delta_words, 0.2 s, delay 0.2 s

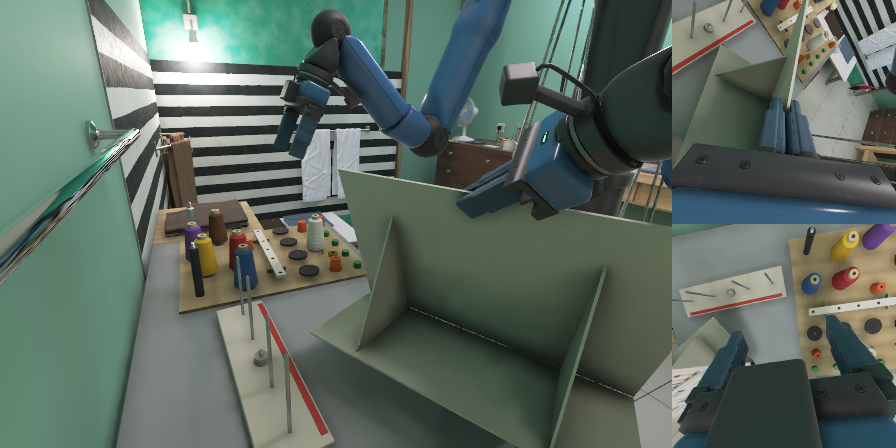R -91 96 675, -36 92 -16, -43 -1 91, 94. L 166 114 383, -40 61 68, 48 -49 73, 7. Base. Camera 443, 1 36 93, 100 -2 0

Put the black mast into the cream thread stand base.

R right 0 L near 1 tipaway 0 close 7 B495472576
